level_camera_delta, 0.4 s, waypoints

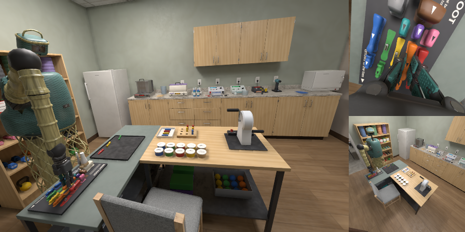R -703 652 726, 0 100 -1, 100 0 -9, 13. Base. Camera 712, -2 33 94, 100 6 0

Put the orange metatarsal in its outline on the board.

R500506500500500500487 B500500500
